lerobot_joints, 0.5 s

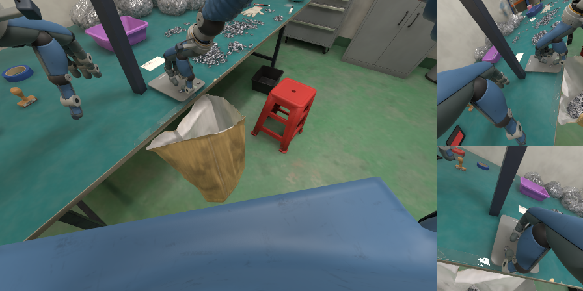R joints 124 1 27 85 -14 -10 -10, 766 32 785, -6 10 -99, 83 56 0, 15, tips 30 46 176, 31 104 178, 11 70 119, -18 65 106. L joints 168 3 -2 129 -6 -1 3, 583 290 942, 0 0 -100, -100 0 0, 154, tips 26 17 196, 37 -167 198, 7 -168 200, -22 -169 194. Torso joints 101. Camera 92 -12 1256, 58 -11 -81, -18 -98 0
{"right_j1.pos": 124.4, "right_j2.pos": 1.2, "right_j3.pos": 27.0, "right_j4.pos": 85.3, "right_j5.pos": -14.5, "right_j6.pos": -9.6, "right_j7.pos": -9.5, "right_grip.pos": 10, "right_thumb_x.pos": 30.0, "right_thumb_y.pos": 46.3, "right_thumb_z.pos": 176.4, "right_index_x.pos": 31.5, "right_index_y.pos": 103.6, "right_index_z.pos": 178.4, "right_middle_x.pos": 10.7, "right_middle_y.pos": 70.4, "right_middle_z.pos": 119.5, "right_ring_x.pos": -18.4, "right_ring_y.pos": 64.8, "right_ring_z.pos": 106.4, "left_j1.pos": 168.0, "left_j2.pos": 2.8, "left_j3.pos": -2.3, "left_j4.pos": 129.2, "left_j5.pos": -6.2, "left_j6.pos": -1.4, "left_j7.pos": 2.6, "left_grip.pos": 100, "left_thumb_x.pos": 26.4, "left_thumb_y.pos": 17.3, "left_thumb_z.pos": 196.4, "left_index_x.pos": 37.1, "left_index_y.pos": -167.1, "left_index_z.pos": 198.5, "left_middle_x.pos": 7.0, "left_middle_y.pos": -167.7, "left_middle_z.pos": 199.6, "left_ring_x.pos": -22.1, "left_ring_y.pos": -168.6, "left_ring_z.pos": 193.7, "t1.pos": 101.3}

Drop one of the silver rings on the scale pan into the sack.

{"right_j1.pos": 122.0, "right_j2.pos": 0.9, "right_j3.pos": 26.7, "right_j4.pos": 84.9, "right_j5.pos": -14.8, "right_j6.pos": -7.4, "right_j7.pos": -10.0, "right_grip.pos": 9, "right_thumb_x.pos": 29.9, "right_thumb_y.pos": 46.8, "right_thumb_z.pos": 176.0, "right_index_x.pos": 31.2, "right_index_y.pos": 103.0, "right_index_z.pos": 178.5, "right_middle_x.pos": 10.7, "right_middle_y.pos": 70.5, "right_middle_z.pos": 119.6, "right_ring_x.pos": -19.1, "right_ring_y.pos": 64.8, "right_ring_z.pos": 106.6, "left_j1.pos": 167.8, "left_j2.pos": 2.9, "left_j3.pos": -2.3, "left_j4.pos": 129.1, "left_j5.pos": -6.2, "left_j6.pos": -1.5, "left_j7.pos": 2.6, "left_grip.pos": 100, "left_thumb_x.pos": 26.4, "left_thumb_y.pos": 17.3, "left_thumb_z.pos": 196.4, "left_index_x.pos": 37.1, "left_index_y.pos": -167.0, "left_index_z.pos": 198.5, "left_middle_x.pos": 7.0, "left_middle_y.pos": -167.7, "left_middle_z.pos": 199.6, "left_ring_x.pos": -22.1, "left_ring_y.pos": -168.6, "left_ring_z.pos": 193.7, "t1.pos": 101.2}
